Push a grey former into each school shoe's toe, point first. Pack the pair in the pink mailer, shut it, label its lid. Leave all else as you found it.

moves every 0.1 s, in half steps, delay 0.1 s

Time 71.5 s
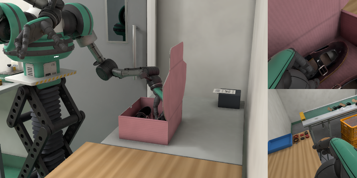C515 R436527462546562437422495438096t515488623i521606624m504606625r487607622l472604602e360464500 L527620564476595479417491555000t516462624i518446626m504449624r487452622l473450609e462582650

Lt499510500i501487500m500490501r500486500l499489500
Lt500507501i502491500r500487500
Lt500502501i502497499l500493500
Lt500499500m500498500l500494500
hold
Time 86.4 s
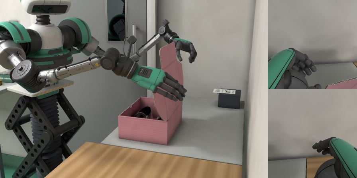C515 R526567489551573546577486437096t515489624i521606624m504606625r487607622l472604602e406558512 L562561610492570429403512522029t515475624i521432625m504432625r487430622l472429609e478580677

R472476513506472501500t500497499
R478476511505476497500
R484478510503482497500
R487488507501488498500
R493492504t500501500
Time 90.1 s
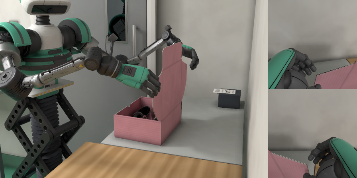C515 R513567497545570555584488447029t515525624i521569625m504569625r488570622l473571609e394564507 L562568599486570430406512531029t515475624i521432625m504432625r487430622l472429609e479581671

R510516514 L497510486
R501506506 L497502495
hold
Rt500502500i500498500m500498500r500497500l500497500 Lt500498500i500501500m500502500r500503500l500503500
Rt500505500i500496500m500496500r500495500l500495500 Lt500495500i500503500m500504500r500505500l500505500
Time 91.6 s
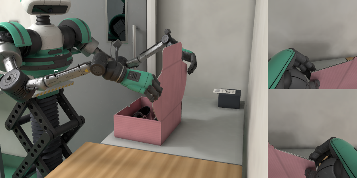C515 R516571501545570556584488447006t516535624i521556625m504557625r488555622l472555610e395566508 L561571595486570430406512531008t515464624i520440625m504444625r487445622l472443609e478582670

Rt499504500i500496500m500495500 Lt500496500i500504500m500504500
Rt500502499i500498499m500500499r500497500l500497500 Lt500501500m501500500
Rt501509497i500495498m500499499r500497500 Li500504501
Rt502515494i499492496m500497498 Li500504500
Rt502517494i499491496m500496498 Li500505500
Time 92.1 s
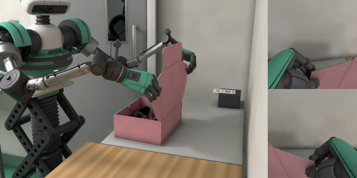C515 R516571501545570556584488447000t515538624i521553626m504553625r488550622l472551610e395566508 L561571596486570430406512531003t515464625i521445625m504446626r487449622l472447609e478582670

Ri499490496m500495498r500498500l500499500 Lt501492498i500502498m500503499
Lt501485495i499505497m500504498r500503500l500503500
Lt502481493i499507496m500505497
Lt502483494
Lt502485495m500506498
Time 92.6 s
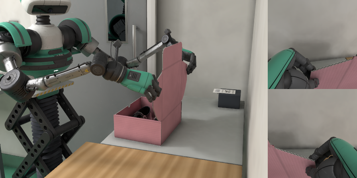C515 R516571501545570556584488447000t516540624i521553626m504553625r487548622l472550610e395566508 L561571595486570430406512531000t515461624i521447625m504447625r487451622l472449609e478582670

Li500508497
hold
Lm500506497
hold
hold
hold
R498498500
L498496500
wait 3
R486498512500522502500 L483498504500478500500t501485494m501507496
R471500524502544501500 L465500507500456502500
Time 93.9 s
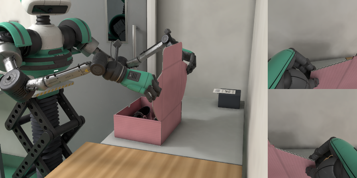C515 R516571501545570556584488447000t515540624i521553626m504553625r487548622l472550610e395566508 L561571595486570430406512531000t515460624i521447625m503447626r487452622l472450609e478582670

R461500534502556501500t501515494m501495497r501497498 L450498506500444502500
R462500540502556501500 L447498503501444504500
R471500542507556504500 L450498496498444507500
R476500545512554505500 L450500489497444511500
R481500550516554506500 L448500482496446517500
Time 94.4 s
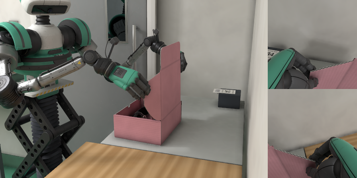C515 R508571507563570533554490416000t515540624i521553626m504553625r487549622l472550610e385572507 L552571597515570431401509488000t514459624i521447625m503446626r487451622l472450609e469592672

R482498554520554507500 L447498478493448520500
R487500557522554505500 L448498473490448519500
R491500556521552501500e559510541 L454500470488446517500
R497502556520552497500e561508547 L456500463485446514500
R501504555519552495500e563508555 L458502461482446511500e492496434
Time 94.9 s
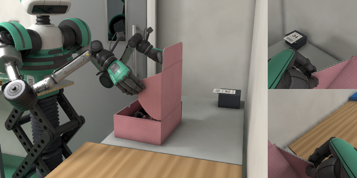C515 R505571518571569512511506401000t516539624i521553626m504552624r488548622l472550610e396577515 L541571593536569438417493444000t514460624i521447625m503446625r487452622l472450609e465596658

R499506556518550491500e557512558 L456504463483450506500e488498443
R494512551514544488500t501516494m500497499r500498499e541514552 L458508473482458502500e480504453
R481522542506528484500 L458520488484474494500e464522488
R468534530499510480500 L456532505486488485500e454536530
R459544524492500477500 L455540517487498479500e445544561
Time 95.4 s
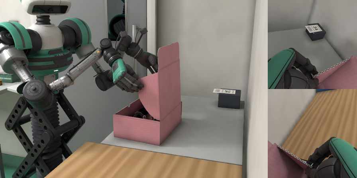C515 R504573529578561491474519405000t516538624i521553626m504552625r487549622l472550610e406580526 L532573586556562445444480420000t514461624i521447625m504447625r487452622l472450609e460597646

R458548521490498476500 L457546519488500476500e442540574
R462554520486500475500r501496498 L462550520491500471500t503485494i499507497
R465558517483502473500e435542505 L465554517492496469500
R467560516479504474500e437546519 L467558516492494467500
R470558513480504476500t502512496i499493498m500497499r500500501e441544527 L471554515494494468500
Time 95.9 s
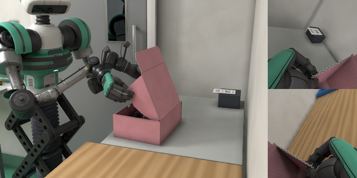C515 R494583533590541484476513404000t515538624i521552625m504553625r488545620l472550610e390590525 L523583591570542442442486420000t515461624i521448625m504447625r487452622l472450609e446606664

R484538510486502485500t501504499i500498500m500499500r500501500e462526520 L482534509497498478500
R493520506t500499500i500501500m500501500l500501500 L493514504
Rt500499500r500502500l500502500
Rt499498500i500502500m500502500r500503500l500503500
Rt499497500i500502500m500503500r500503500l500503500
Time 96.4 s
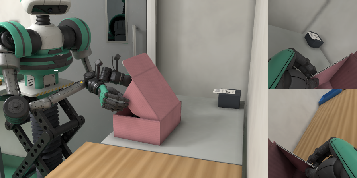C515 R490590535593528478476507403002t516537624i522554626m504554625r488546620l472550609e382596529 L519590593577528442442493419000t515461624i521447625m504447625r487452622l472450609e440607673

Rt500494500i500509500m500507500r500508500l500507500
Rt500492500i500511499m500510500r499516501l500515500
Rt500495500i499511498m500510499r500513501l500513500
Ri499504499m500507499r500510501
Ri500499500m500501500
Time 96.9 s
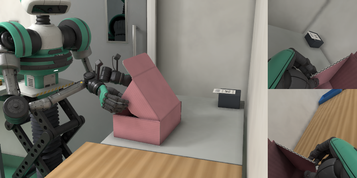C515 R490591535593529479476507403018t515530624i522564626m504563625r487559621l472562610e382596529 L519590593577528442442493419000t515461624i521448625m504447625r487452622l472450609e440607673

Rm500498501
Li499506498m501508496
hold
hold
R473490507e479516513
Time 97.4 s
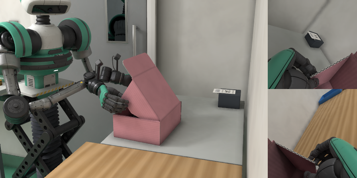C515 R490591535593529478476507403021t515529624i521565625m504565626r488565622l472567609e382596529 L519590593577529442442493419000t515461624i521447625m504447625r487452622l472450609e440607673

R447480511e458520512
R429468497e447510492
R431454478498500499500t500497500i500503500m500503500r500503500l500503500e447490470
R444440474488492495500t500491500i500508500m500508500r500509500l500509500e452476456
R464424488477482491500t500486500i500514500m500513500r500511500l500513500e459466450
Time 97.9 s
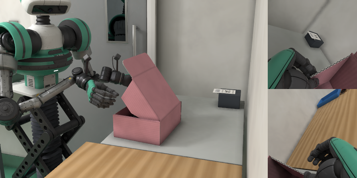C515 R477583534594528479476506403023t515528624i521566625m504567626r488567622l472569610e373598528 L519590593577529442442493419000t515461624i520447625m504447625r487452622l472450609e441607673

R488410509462472489500t500483500i500517500m500515500r500512500l500516500e475460448
R504398526454466487500t500484500i500516500m500516500r500514500l501513500e485454448 Lt501485495
R512394532449462484500r500512500e489448447
R514392534449462484500r500508500e489444447
R517400537449462486500l500502499e495446454
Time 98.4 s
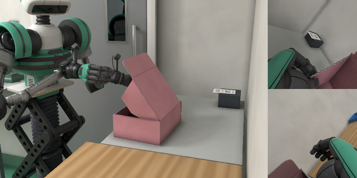C515 R476559538599514497501472404066t515506625i521588625m504588626r488586622l473588609e366588515 L519590593577529442442493419000t515461624i520447625m504447625r487452622l472450609e441607673

R526408541454464487500e508452463
R541428552462470487500e533472482
R560448560469476489500
R575466570475480492500
R582476575478482493500e591506527 L500502500
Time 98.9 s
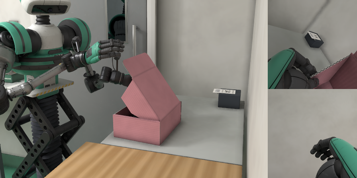C515 R486540552598507519520439423068t515505624i521588625m504588626r488588622l473587610e372579508 L519590593577529443442493419000t515461624i520447625m504447625r487452622l472450609e441607673

R585480578480484495500e596500532
R585482578480486495500e593494535
R582486577482486494500e588492538
R577492572483486496500e575490539
R557516558489490497500e550500535
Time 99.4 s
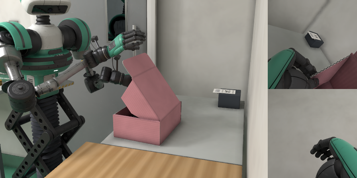C515 R507535571595507531525426438068t515505624i521588625m504588626r488588622l473587610e395578516 L519590593577529443442493419000t515461624i520447625m504447625r487452622l472450609e440607673

R535540541494494499500
R512560524498498500500
R497560513
R488562509e480526509
R489568507t495496499e477524506
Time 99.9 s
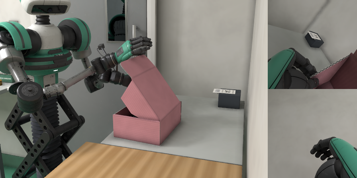C515 R511544579594507535527423442063t521510625i521588625m504588626r488588622l473587610e400582522 L519590593577529443442493419000t514461624i520447625m504447625r487452622l472450609e440607673

R494572501t491493499e477524506
R496574499t488492499e475524506
R499562496496502509500t487494499
R502546491493504522500t486499499
R507526486487502540500t489499499
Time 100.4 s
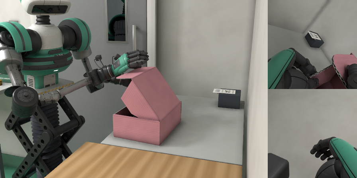C515 R508559581593512535532424443069t518504624i521588625m504588626r488588622l473587610e394586523 L519591593577529443442493419000t514461624i520447625m504447625r487452622l472450609e440607673

R512512483481502556500t489498499e525436459 Li500506498m501509495
R518504481477502567500e544408454
R521508483474502572500e555398464
R520514479474500572500e556400478
R519518475476500572500
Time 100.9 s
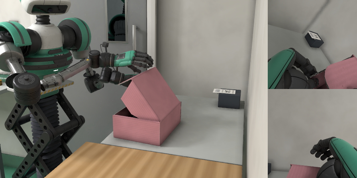C515 R511564577574561528566442453068t512505624i521588625m504588626r488588622l473587610e401571515 L519590593577529442442493419000t514461624i521447625m505447625r487452622l472450609e440607673

R520520471477502574500t495498500
R518518471478502569500t497500500
R512512483485500547500t498502500
R504506493493498520500t499504500
Rt499505500
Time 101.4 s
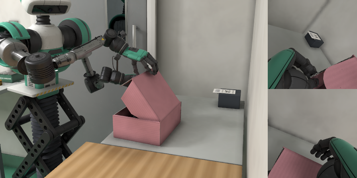C515 R513569571533593516588476459072t511501624i521588625m504588626r488588622l473587610e414552517 L519590593577529442442493419000t514461624i521448625m505447625r487452622l472450609e440607673

Rt500506500
hold
Rt500506501 Lt501491497i500503499m500505498
Rt500507501 Lt500499500i500501500m500501500
Rt501507501 Lt500501500i500499500m500499500r500499500l500499500
Rt501508500 Lt500501500i500498500m500498500r500498500l500498500
Lt500502499m500498499r500497500l500497500
Rt501508500 Lt500502500i500497500m500498500r500496500l500496500
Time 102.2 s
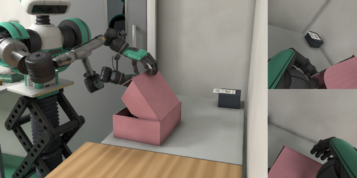C515 R513569570532594515588477459070t513503624i521588625m504588626r488588622l473587610e415551517 L519590593577529442442493419002t515463625i521446625m505445626r487451622l472449609e441607673

Lt500507500i500492500m500492500r500489500l500488500
Rt502506501 Lt500507500i500491500m500492500r500486501
Lm499493500r500489500l500493500
Lm499497500l500494500
Rt502504500
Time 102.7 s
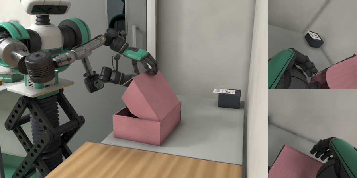C515 R513569570532594515588477459066t514507625i521588625m504588626r488588622l473587610e415551517 L519590593576529442442493419018t515470624i521437625m505436625r487437622l473437609e440607673

hold
L491496506
L471488524
Rt502503500 L459478543
L466466564
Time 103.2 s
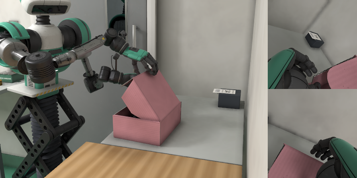C515 R513569570532594515588477459067t515506625i521588625m504588626r488588622l473587610e415551517 L516589595576529442442493419020t515471624i521436625m504435625r487435622l473433609e439607675

R499506502500502498500 L494464569502504501500e496482567
R493516504496502501500 L529474561509512502500e517472572
R485528508492502502500t501502500 L566492542517524504500e538462571
R482538509493502504500t500501500 L600512521526534506500e557454564
R481540507492502502500 L619522506531542509500e575444554
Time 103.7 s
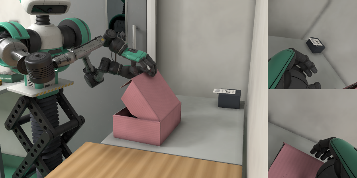C515 R511571571531594512588476459065t517508624i521588625m504588626r488588622l473587610e414552517 L518583609571533438435497424020t515471624i521436625m504435625r487435622l473433609e440602691

R481540507t499500500 L624524495533546510500e586438541
R483538506495500497500t498500500 L618522478533548510500e593434521
R485534506t497499500 L610520455535550510500e599436491
R487528505499500496500 L603518432537552509500e602440461
R492518502t497500500 L597520417540554511500
